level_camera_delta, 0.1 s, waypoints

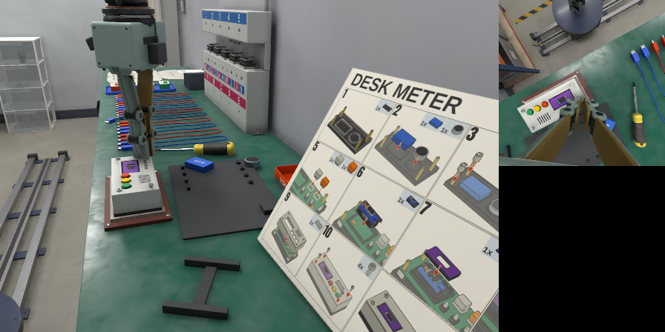R -213 267 712, 0 100 0, 29 0 96, 7. Base. Camera 346, 1 40 92, 100 -1 0

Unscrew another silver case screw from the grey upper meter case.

R500501500500500500508 B500500500
